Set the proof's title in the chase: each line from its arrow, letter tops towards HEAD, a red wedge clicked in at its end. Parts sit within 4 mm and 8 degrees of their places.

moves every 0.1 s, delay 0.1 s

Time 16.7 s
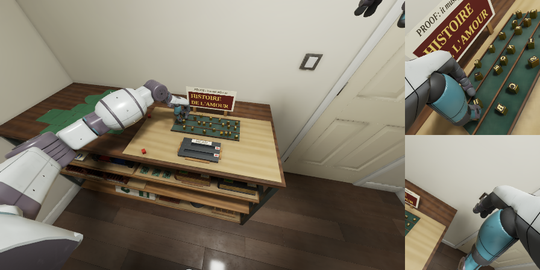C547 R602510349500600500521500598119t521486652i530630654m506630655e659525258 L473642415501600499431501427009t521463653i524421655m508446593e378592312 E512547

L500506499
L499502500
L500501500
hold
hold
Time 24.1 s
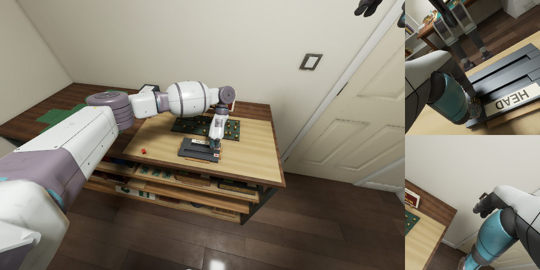C547 R602510349500600500521500598119t521486652i530630654m506630655e659525258 L518643363501600500513500599009t522463653i523422655m509444578e427573343 E512547

Lm500504507
Lm500501505
L500498500t500501500m500502505
L500494500m500501504
L500489500m500501504
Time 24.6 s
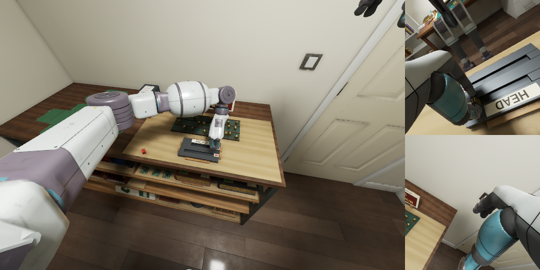C547 R602510349500600500521500598119t521486652i530630654m506630655e659525258 L518642363501600500513500599009t522463653i523421655m509447587e427572343 E512547

L500485500m500500503e499490502
L503486504
L508490511500499500500m500499502
L516495521500498501500m500499502
L525496531500497501500
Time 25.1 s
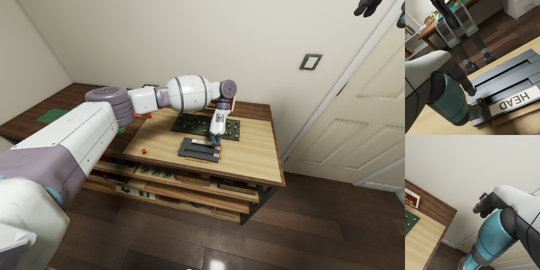C547 R602510350500600500521500598119t521486652i530630654m506630655e659525258 L520636367501600500512500599009t522464653i523421655m509447591e432569345 E512547

L530497537500496500500m500499502e544493506
L532500539501496500500e549493504
L529501537502497500500e549494502
L525502531502498500500e546495499
L519503525502498500500e539496498
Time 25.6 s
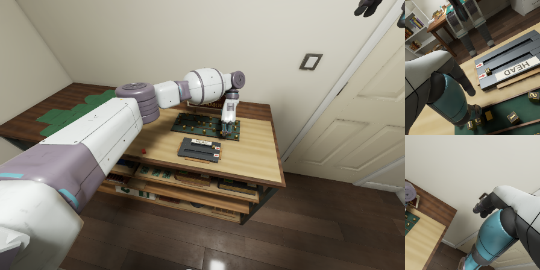C547 R602510349500600500521500598119t521486652i530630654m506630655e659525258 L535635385500600499506501600010t522464653i523421655m509446593e458566346 E512547

L513504518501498500500e529497497
L507504511
L503501505
hold
hold
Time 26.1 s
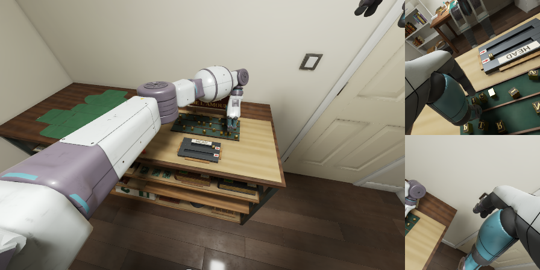C547 R602510349500600500521500598119t521486652i530630654m506630655e659525258 L541637391500600499504501600010t522464653i523421655m509446593e467565345 E512547

L500500500501500500500
L502503496
L505508488500499500500
L506513486
L504515493
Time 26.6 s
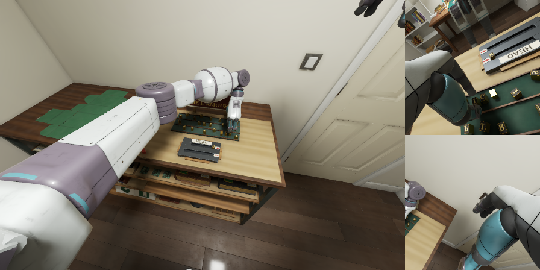C547 R602510349500600500521500598119t521486652i530630654m506630655e659525258 L542639388500600500503500600010t522464653i523421655m509446593e465568345 E512547

L501513499
L500509500
L500505500
hold
L500501500
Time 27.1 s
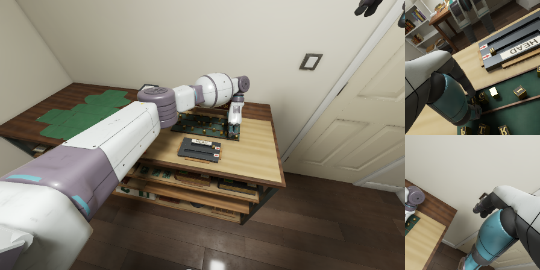C547 R602510349500600500521500598119t521486652i530630654m506630655e659525258 L543644387500600500503500600010t522464653i523421655m509446593e466570344 E512547

hold
hold
Lt499497500i500504500
Lt499496500i500506500
hold
Lt500496500i501506500
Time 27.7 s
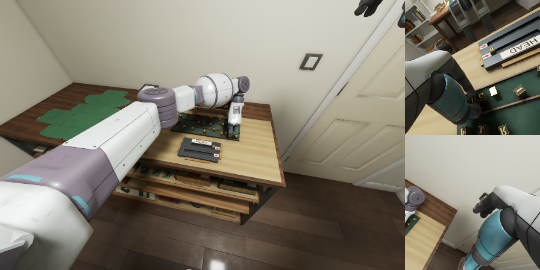C547 R602510349500600500521500598119t521486652i530630654m506630655e659525258 L543644387500600500503500600005t521461653i524425655m509446593e466570344 E512547

Lt501500500i500502499
Lt501496499i501506498m500500498
Lt501491497i501510496m500501496
Lt501488497i502511497
L500497500i502511497m500500496
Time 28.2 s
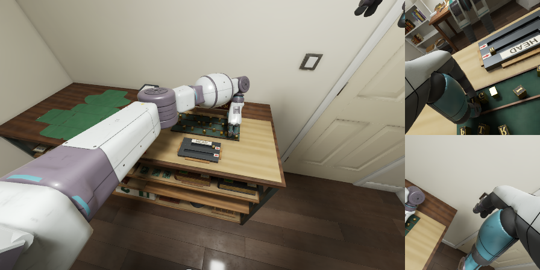C547 R602510349500600500521500598119t521486652i530630654m506630655e659525258 L543644387500600500503500600002t521460653i524427655m509447590e466570344 E512547

L500493500m500500496
L500487500m500500496
L500482500m500500496
L498483498500496500500
L496490496500490500500m500500496e481496503
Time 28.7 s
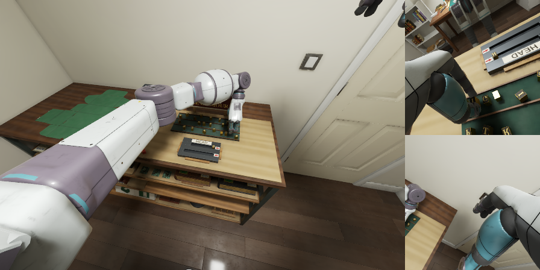C547 R602510349500600500521500598119t521486652i530630654m506630655e659525258 L542637387500600500501500600002t521459653i524427655m509446584e463567345 E512547

L492497494499480500500e467502502
L490498492500470499500m500500496e450508501
L486499489500463499500e438512498
L485498488499461499500e434511494
L486498489499461498500m500498499e435509491
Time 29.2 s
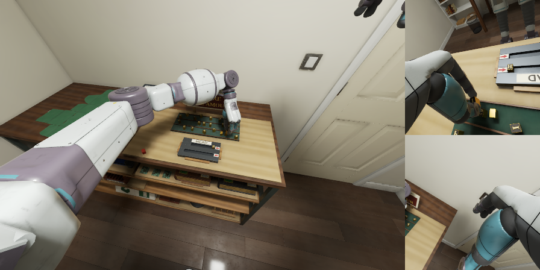C547 R602510350500600500521500598119t521486652i530630654m506630655e659525258 L537636383499600500449499586002t521459653i524427655m509446580e438571345 E512547

L487500488500461498500e437508488
L487499489500461498500e439504485
L487498489500461498500e442500484
L486499489499461498500e446498483
L486500488499461498500e451495483
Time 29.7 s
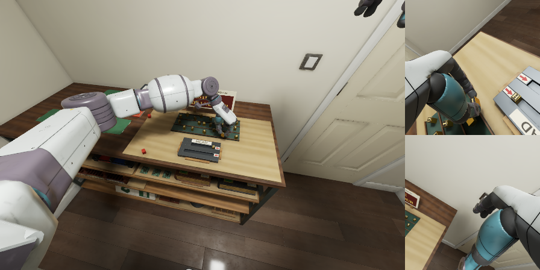C547 R602510350500600500521500598119t521486652i530630654m506630655e659525258 L530635378499600500405499530003t521459653i524427655m509444579e407571338 E512547

L486499489500463499500
L488500489500465499500
L489500489501466499500e471516480
L490499489501465499500e478540475
L488501490500464499500e484543475
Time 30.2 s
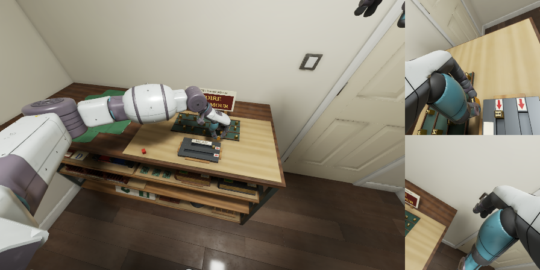C547 R602510350500600500521500598119t521486652i530630654m506630655e659525258 L523634372500600499407500464003t521459653i524427655m509444579e389576328 E512547

L487500491501463500500e490530481
L487499490501462500500e496520487
L488501488501461500500e502519492
L489501489501462501500e508519496
L490501491501467501500e513517499
